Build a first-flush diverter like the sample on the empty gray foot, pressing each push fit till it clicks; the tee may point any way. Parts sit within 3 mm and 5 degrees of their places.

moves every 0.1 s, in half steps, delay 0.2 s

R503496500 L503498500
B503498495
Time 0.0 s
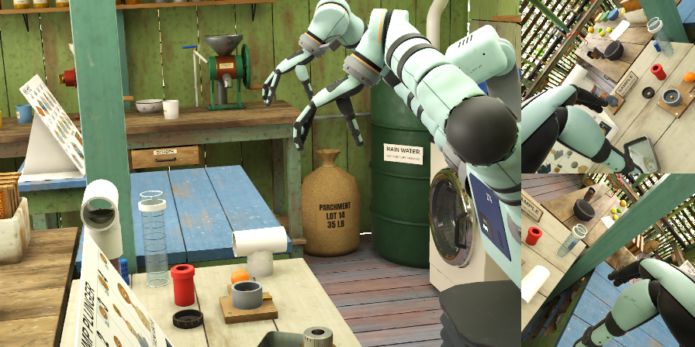C513 R516557673500600500400500499081t513490603i518589604m503590605e586548720 L528560567500600500600500501081t513510603i518411604m503410605e574545502

B509492484
B517484469
R494504511 B525476455
B531470443
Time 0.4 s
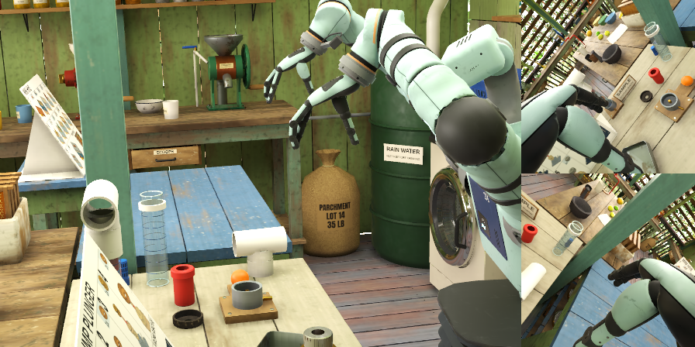C513 R516556681500600501400500504081t513490603i518589604m503590605e588548726 L523560574500600501600500496081t513510603i518411604m503410605e565545509

B535466435
B537464432
B537464432
B535466436
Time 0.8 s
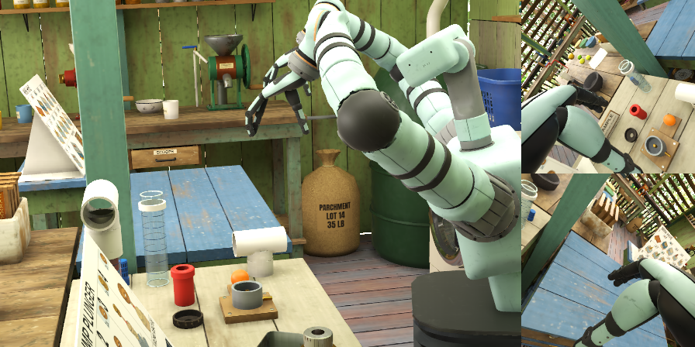C513 R518557726500600500403500525081t513490603i518589604m503590605e598548749 L502561620500600500597500475081t513510603i518411604m503410605e533545540

B531471444
B524477456
B517484469
B509492485
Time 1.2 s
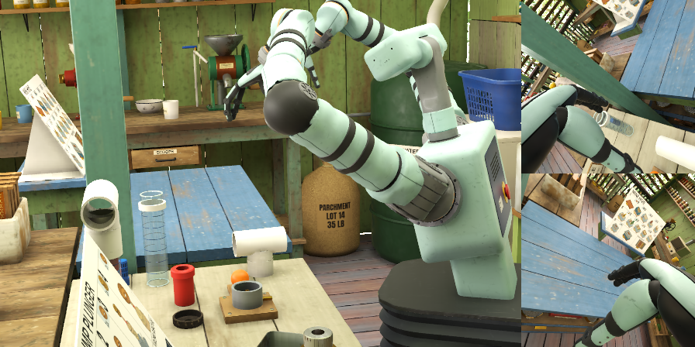C513 R526558754500600499408500539081t513490603i518589604m503590605e610548767 L494560652500600499592499461081t513510603i518411604m503410605e510545572

hold
hold
hold
L499498504
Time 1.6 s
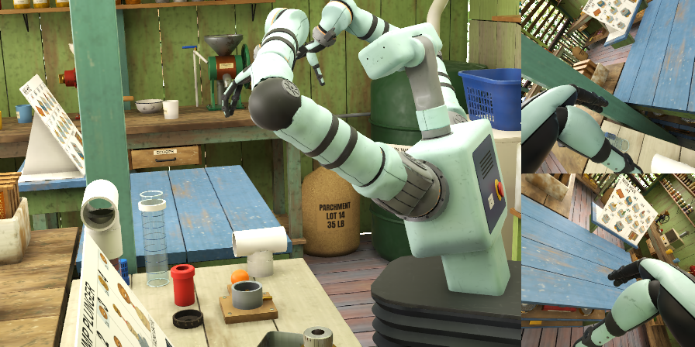C513 R528556757500600500409500542081t513490603i518589604m503590605e612547770 L494560655500600500591500458081t513510603i518411604m503410605e507545577

hold
hold
hold
hold
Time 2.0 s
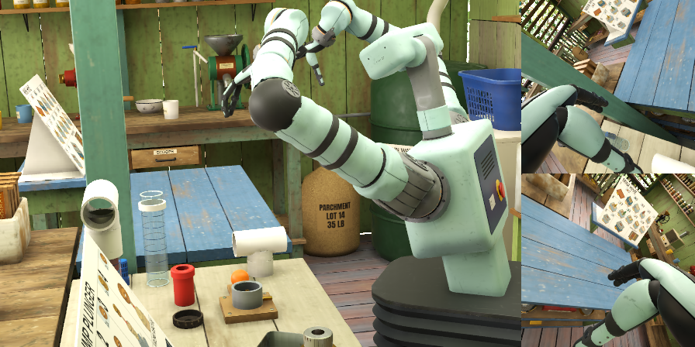C513 R528557759500600500409500542081t513490603i518589604m503590605e612548770 L493560657500600500591500458081t513510603i518411604m503410605e507545578

L489504492500502500500t500497501i500503501m500504500
R501498498 L472512491500508500500t500491501i500509501m500509500
L457520487500518500500t500488501i500511501m500512500
L445526483500528500500t500488500i500512500m500512500
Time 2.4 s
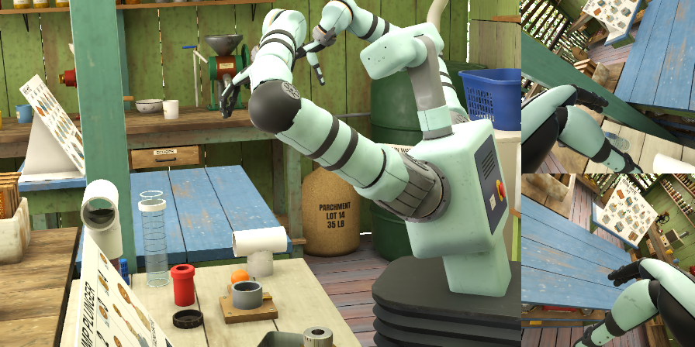C513 R528557758500600500409500542081t513490603i518589604m503590605e612548770 L490562655500600500590500456081t513508604i518414605m503414605e506547577

L440528480502534501500t500489500i500511500m500512500
L443526479502534501500i500506500m500507500
L445526480500534500500t500488500i500507500m500505500
L443528482500536500500t500498500i500501500
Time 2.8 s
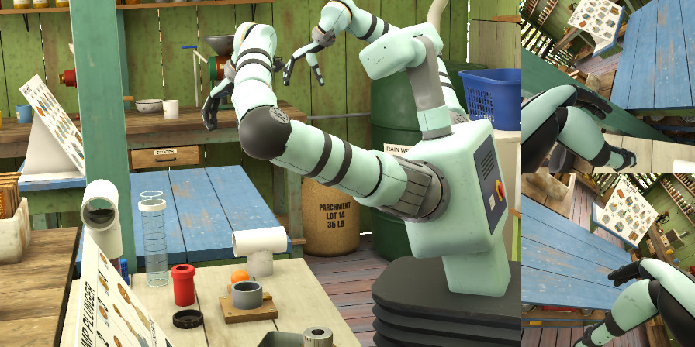C513 R528557758500600500409500542081t513490603i518589604m503590605e612548770 L477568652500600500577500436053t513494605i518428606m504428605e502559571

L441528482502536501500t500496500i500503500m500502500
L441526482502534501500t501481496i500513498m500509498
L443526482499534502500t500499500i500502500m500502500
L443528482499534502500t500503500
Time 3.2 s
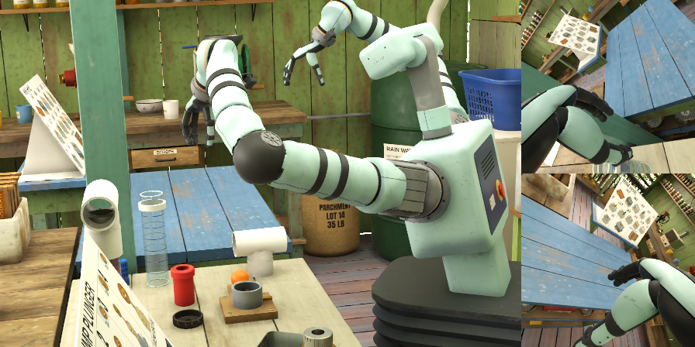C513 R528557758500600500409500542081t513490603i518589604m503590605e612548770 L464575648501600501557500417041t513486604i518433605m504432605e499568569

L442528484502534501500
L439528481500532503500
L430534479499520502500
L421538478499508502500
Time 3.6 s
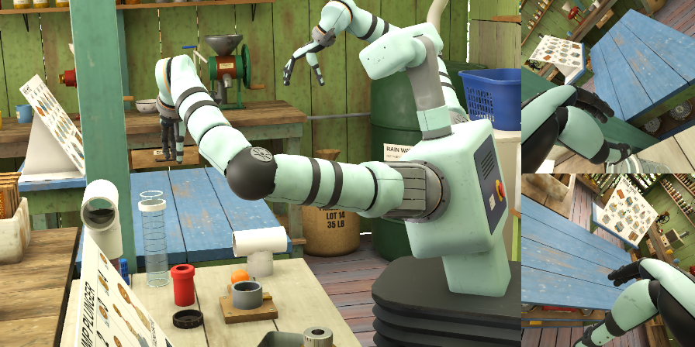C513 R528557758500600500409500542081t513490603i518589604m503590605e612548770 L450582644500600501533500406043t513488604i518433606m503432605e495575572

L420540477
L427544477
L441558482
L455574486
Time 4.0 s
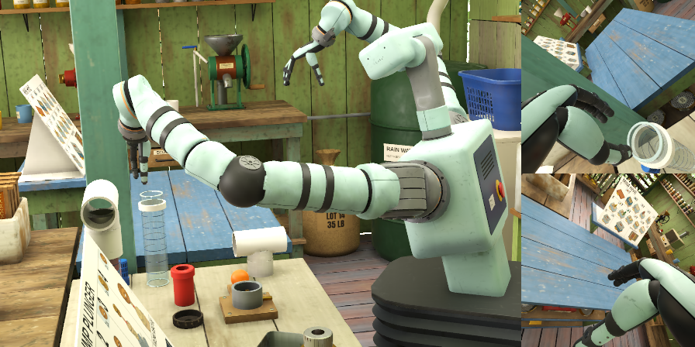C513 R528557758500600500409500542081t513490603i518589604m503590605e612548770 L432592639501600501529500404044t513489604i518433606m503432605e492579580

L470586490
L482592494
L490590497
L497584498
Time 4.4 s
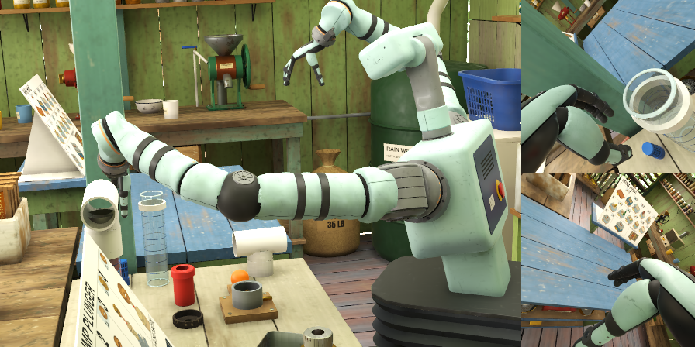C513 R528557758500600500409500542081t513490603i518589604m503590605e612548770 L424614637500600500530500405044t513489604i518433606m503432605e490589582

L501562498
L503538500
L503516500
L503502500
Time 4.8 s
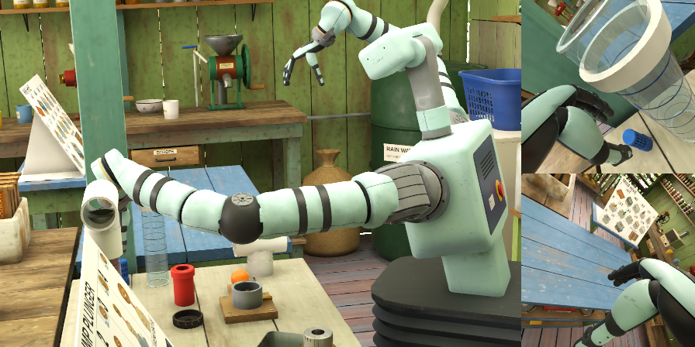C513 R528557758500600500409500542081t513490603i518589604m503590605e612548770 L423626637500600500530500405044t513489604i518433606m503432605e491597580

L503498500
hold
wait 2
L506494499
L506492499
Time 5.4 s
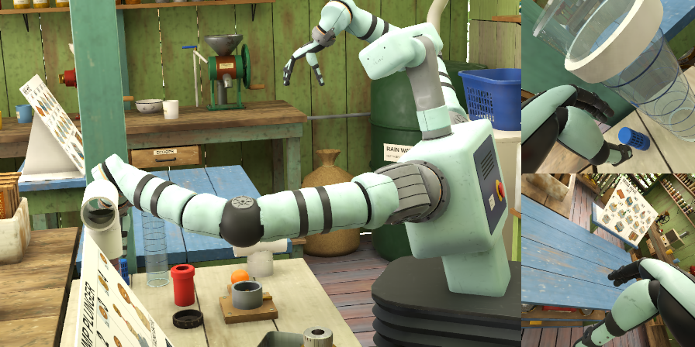C513 R528557758500600500409500542081t513490603i518589604m503590605e612548770 L423627637500600500530500405044t513489604i518433606m503432605e491597580

hold
hold
hold
L503508500t500495500i500505500m500505500
L504522498
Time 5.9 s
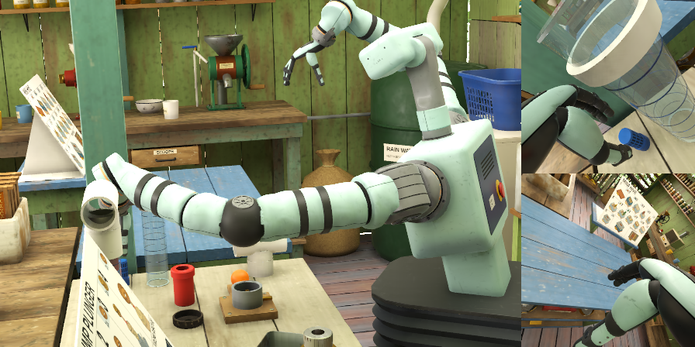C513 R528557758500600500409500542081t513490603i518589604m503590605e612548770 L424626637500600500530500405044t513489604i518433606m503432605e491597580

L504532498t500495500i500505500m500505500
L503536500t500496500i500506500m500505500
L503530500t500496500i500506500m500505500
L503520500t500496500i500506500m500505500
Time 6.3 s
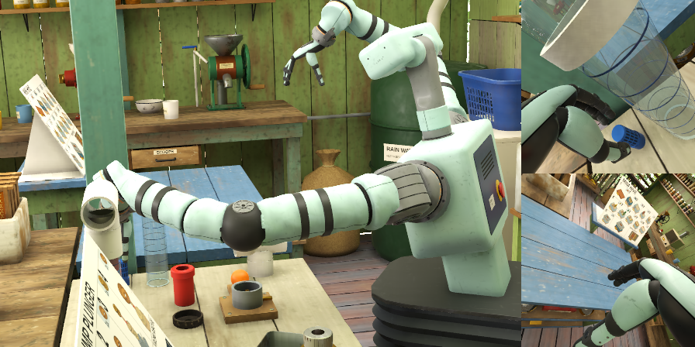C513 R528557758500600500409500542081t513490603i518589604m503590605e612548770 L424632636500600500530500405034t513484604i518438606m504437605e492601579

L503508500t500496500i500506500m500505500
L503500500t500496500i500506500m500505500
Lt500496500i500506500m500505500
Lt500495500i500506500m500505500
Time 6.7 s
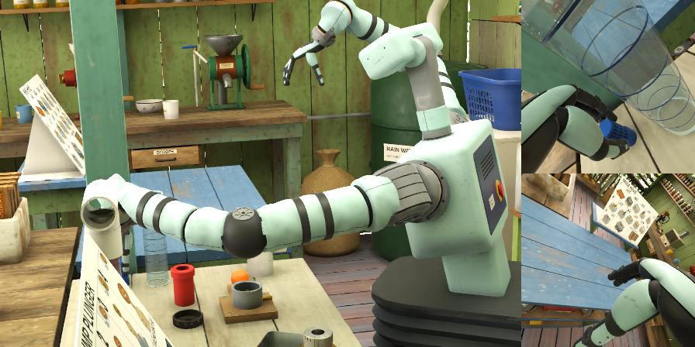C513 R528557758500600500409500542081t513490603i518589604m503590605e612548770 L424637637500600500530500405024t513480605i518445606m504443605e492602579

Li500506500m500505500
Lt500499500i500502500m500501500
Lt500494498i500504498m500501499
Lt500489497i499506497m500502498
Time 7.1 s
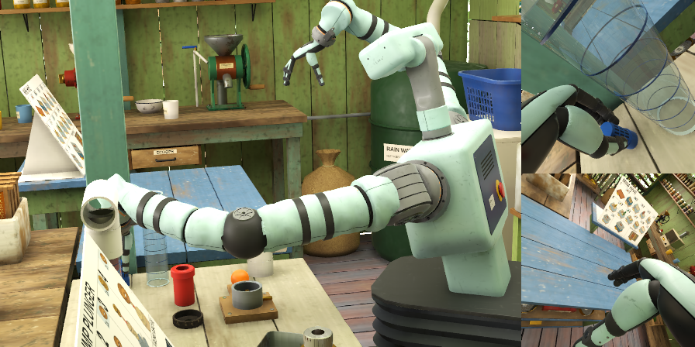C513 R528557758500600500409500542081t513490603i518589604m503590605e612548770 L424637637500600500530500405017t513478605i518450606m503448606e492602579

Lt501486496i499508497m500504498
Lt500492498i500505498m500503499
hold
Lt501493498i500505498
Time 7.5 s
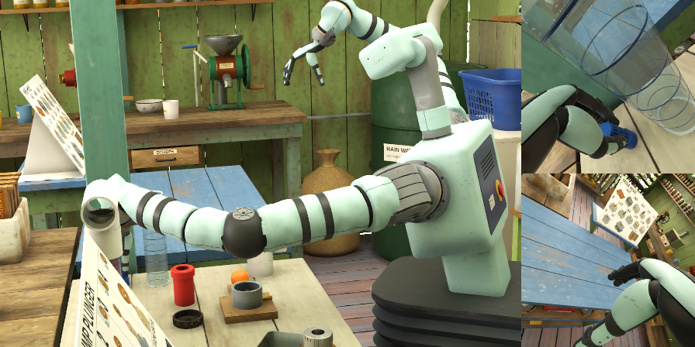C513 R528557758500600500409500542081t513490603i518589604m503590605e612548770 L424637637500600500530500405015t513476604i518451605m503447605e492602579

L504494498
L502482497
L503470492
L513468473500496500500
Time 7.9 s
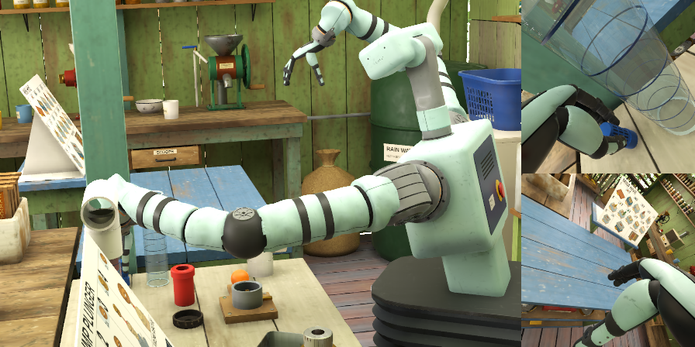C513 R528557758500600500409500542081t513490603i518589604m503590605e612548770 L424636636500600500530500405015t513476604i518451605m503447605e492602579

L522470449500492500500
L528472423500488500500e529480429
L535476408501484498500t501490497i499506498m500504498e537476418
L537480402501484498500t501489497e547476418
